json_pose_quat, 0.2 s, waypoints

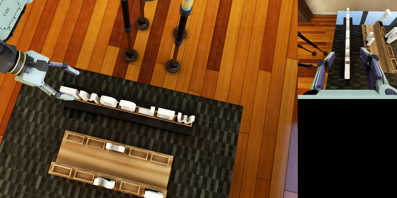R 617 -135 950, -4 68 -73, 100 5 0, 70. Base. Camera 784 156 1745, -23 -6 -97, -27 96 1
{"arm": {"position": [0.617, -0.135, 0.950], "rotation": [0.266, -0.640, -0.676, -0.251], "gripper": 0.070}, "base": [0.000, 0.000, 0.000]}

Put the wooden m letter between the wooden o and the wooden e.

{"done": true}
